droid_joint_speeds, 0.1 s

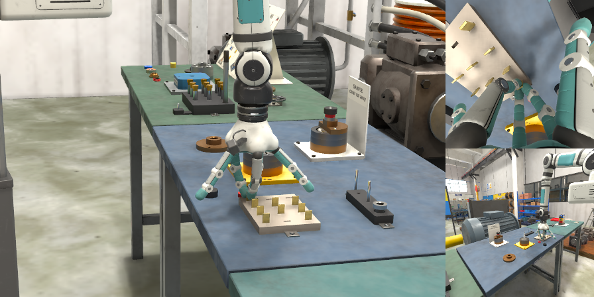R joints 30 63 112 -1 5 -107, 412 -200 35, 0 0 -100, 20 98 0, 3, tips 0 -8 147, 108 -35 133, 6 7 149, -7 7 149, -112 -36 130. Torso joints 913. Base. Camera -222 -1446 542, 40 87 -29, 91 -41 2

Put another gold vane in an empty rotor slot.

[0.00, -0.04, 0.03, 0.00, 0.00, 0.00, 1.00, 0.000, 0.000, 0.000, -0.004, 0.002, 0.014, 0.000, 0.000, 0.000, 0.000, 0.000, 0.000, 0.012, 0.002, 0.011, 0.000, 0.000, 0.000, 0.00]
